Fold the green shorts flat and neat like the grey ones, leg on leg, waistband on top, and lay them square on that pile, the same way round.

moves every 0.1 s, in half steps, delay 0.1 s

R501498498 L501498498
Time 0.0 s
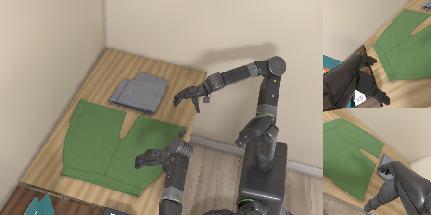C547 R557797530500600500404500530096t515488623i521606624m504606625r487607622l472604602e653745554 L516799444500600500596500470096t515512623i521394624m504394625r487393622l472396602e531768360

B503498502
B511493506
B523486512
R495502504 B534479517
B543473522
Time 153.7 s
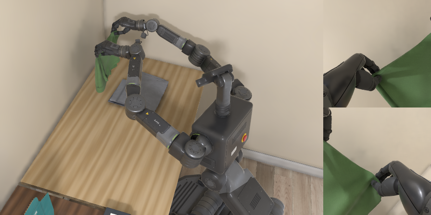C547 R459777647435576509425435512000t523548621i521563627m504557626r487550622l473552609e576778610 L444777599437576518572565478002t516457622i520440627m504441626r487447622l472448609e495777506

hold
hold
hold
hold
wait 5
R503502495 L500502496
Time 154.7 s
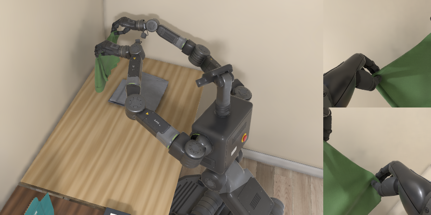C547 R459777647435576509425435512000t523548621i521563627m504557626r487550622l473552609e576778610 L444777599437576518572565478002t516457622i520440627m504441626r487447622l472448609e495777506

R504508493501500498500 L501508494501498498500
R504514493 L501514494
R506514494500500496500 L502514492502500497500
R507516492 L505516491500500496500
R508516491500500496500 L505516491
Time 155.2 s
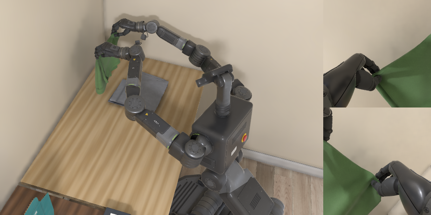C547 R459780647437577509424436511000t523548621i521563627m504557626r487550622l473552609e577780611 L444780598438577518573564478002t516457622i520440627m504441626r487447622l472448609e495778506

R509518492 L507518492499498497500e499504497
R511516493500500496500 L508518493500500496500
R514516492500500496500 L511518493500500496500
R516516493498500495500e517500507 L514518492498500495500
R518518492 L517516491
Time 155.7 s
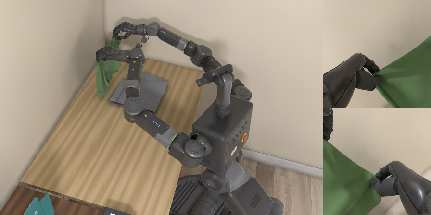C547 R461785646439579510422439511000t523548621i521563627m504557626r487550622l473552609e580781614 L446785597441579518576561478002t516457622i520440627m504441626r487447622l472448609e493780505

R521514491499500497500 L519516490498500496500
R522516490500500496500 L520518489498498495500
R522516490498500495500 L520518489
R522516490498500495500 L520516489500500496500
R522516490500500496500 L519516490498500495500
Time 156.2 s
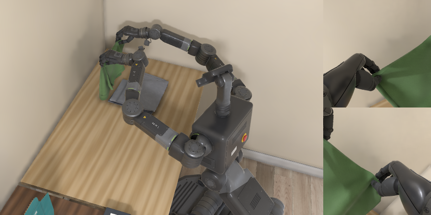C547 R466791644443582509419442512000t523548621i521563627m504557626r487550622l473552609e588782618 L451791596444581517578558478002t516457622i520440627m504441626r487447622l472448609e492783503

R522516490500500496500 L519516490498500495500
R522516490500500496500 L521518491498500496500
R521514491498500495500 L519516490498500496500
R519512490498500495500 L519514490500500496500
R519512490 L519512490500500496500
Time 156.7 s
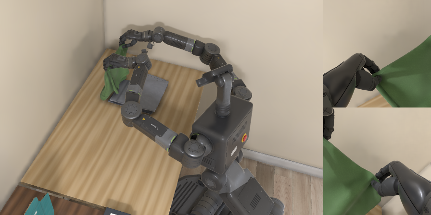C547 R471796642446584508417445512000t523548621i521563627m504556626r487550622l473552609e593782620 L456796594447584515580555476002t516457622i520440627m504441626r487447622l472448609e491785503

R519512490500500496500 L519514490
R518512492 L518512492499498497500r501503499
R518510492499500497500 L517512491498498496500
R517510491499500497500 L516510493498500495500
R516508493 L514508492t505464478
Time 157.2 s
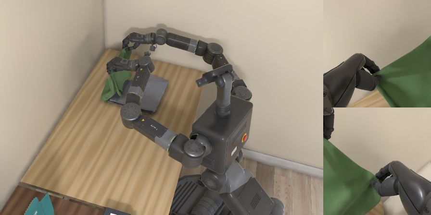C547 R475800641448585508416448512000t523548621i521563627m504556626r487550622l473552609e597783622 L460800593450585515582552477002t516457622i520440627m504441626r487447622l472448609e491788502

R514506492499500497500 L512506491
R513504494499500497500 L511506493e500498500
R507502495 L507504495499500497500
hold
hold
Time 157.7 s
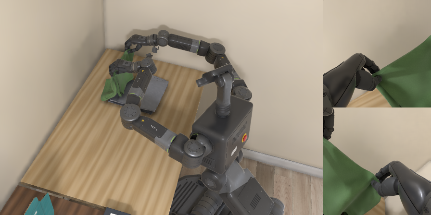C547 R479802640450586508415450513000t523548621i521563627m504556626r487550622l473552609e600783623 L463802592452586515583551476002t516457622i520440627m504441626r487447622l472448609e491788502

hold
hold
hold
hold
hold
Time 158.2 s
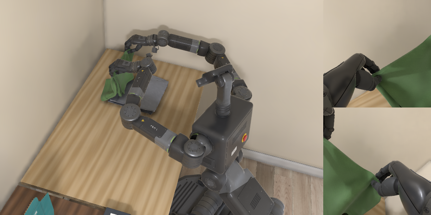C547 R479802640450586508414450513000t523548621i521563627m504556626r487550622l473552609e600783623 L463802592452587514583550476002t516457622i520440627m504441626r487447622l472448609e491788502

hold
hold
hold
hold
hold
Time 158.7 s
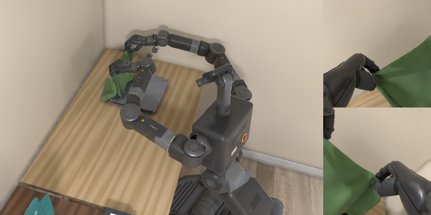C547 R479802640450586508414450513000t523548621i521563627m504556626r487550622l473552609e600783623 L463802592452587514583550476002t516457622i520440627m504441626r487447622l472448609e491788502

hold
R507498495 L507498495
R515500495 L514500492
R520502493501500498500e516494504 L519504490
R521504491 L519506490
R522506490 L522508490
R524508491498500499500 L525506489
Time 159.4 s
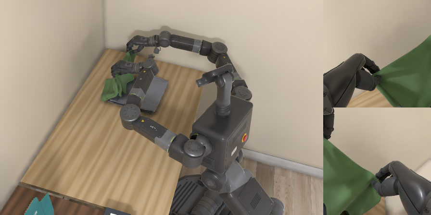C547 R482803639451587508414450512000t523548621i521563627m504556626r487550622l473552609e604782624 L467803591452587515583550476002t516457622i520440627m504441626r487447622l472448609e490789502

R527508490 L527508490498500499500
R528508488499502497500 L527508490
R529510489 L528510488
R529510489499500497500 L530510487
R529512489 L528512486499498497500
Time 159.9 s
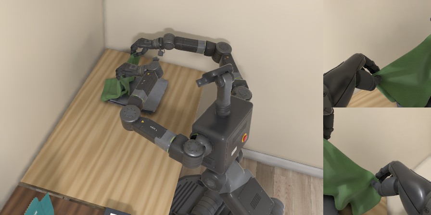C547 R488806637452587508414451514000t523548621i521563627m504556626r487550622l473552609e610783626 L473806589453587514583549475002t516457622i520440627m504441626r487447622l472448609e491791502

R529512489 L529512489
R530512487499500497500 L529512489499500497500
R529512489 L528512486e502504501
R528512488 L526512487499500497500
R528512488501500498500 L525512489
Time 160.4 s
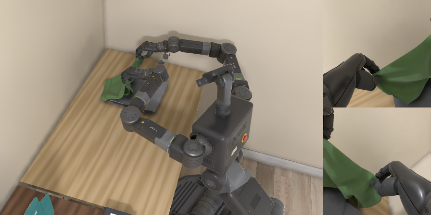C547 R496810635453588507413453514000t523548621i521563627m504556626r487550622l473552609e619785627 L481810586454588514584548475002t516457622i520440627m504441626r487447622l472448609e491793502

R525512489 L527512490
R524510491499500497500 L525512489
R521510491 L520510489499500497500
R521508491 L519510490
R517508491501500498500 L517508491
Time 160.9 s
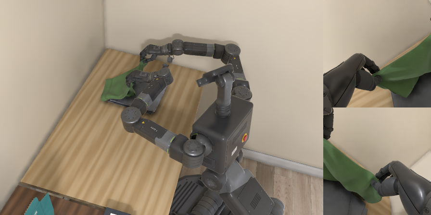C547 R502813633454589507412454514000t523548621i521563627m504556626r487550622l473552609e624786627 L487813585455588513585547475002t516457622i520440627m504442626r487447622l472448609e492795503

R516506493 L516506493
L508502493
hold
hold
L499498497
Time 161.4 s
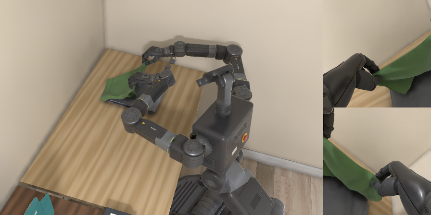C547 R505815632455589507412455513000t523548621i521563627m504556626r487550622l473552609e626787627 L490815584456589513585546475002t516457622i520440627m504442626r487447622l472448609e492797504

hold
R505498496 L505500496
R510502494498500499500 L508502493499498497500
R513506494499500497500 L514506492
R517508494499500497500e512496500 L516508493499500497500
R518510492499500497500 L518512492499500497500
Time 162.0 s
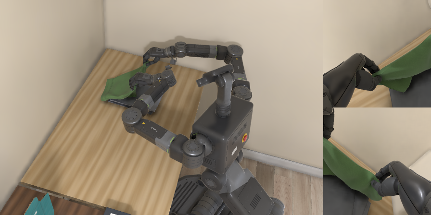C547 R507817631456590507411456513000t523548621i521563627m504556626r487550622l473552609e627787627 L492817583457589512586545475002t516458622i520440627m504442626r487447622l472448609e493798504

R521510491499500497500 L519512490499500497500
R521514491 L522514490499500497500e503498502
R524516491499500497500 L522516490500500496500e501484503
R525516489499500497500 L525516489e501478503
R527518490500500496500 L525518489498500496500e502480505
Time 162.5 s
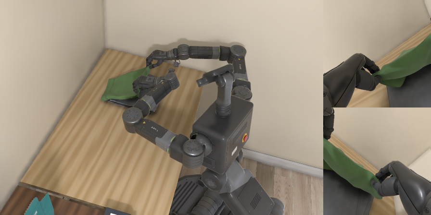C547 R512821630458590506411457514000t523548621i521563627m504556626r487550622l473552609e632787627 L497821582459591512587542475002t516458622i520440627m504442626r487447622l472448609e493798505

R526518492 L525518489498500496500e503480506
R527520490499500497500 L525518489e503482506
R525520489499500497500 L525518489499498497500e505484507
R525520489499500497500 L525518489499498497500e507488508
R524520491499500497500 L525520489499500497500e507490508
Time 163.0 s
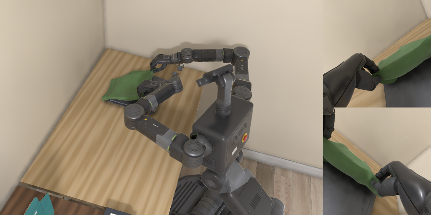C547 R518826628460592506410460514000t523548621i521563627m504556626r487550622l473552609e637789626 L503826579461592511588540474002t516458622i520440627m504442626r487447622l472448609e494793506

R524518491 L527520490499500497500e507492508
R524520491499500497500 L524520491499500497500e507494508
R524520491 L522520490499500497500e507496508
R521518491501500498500 L521518491e507496508
R520518493501500498500 L521518491e507498508
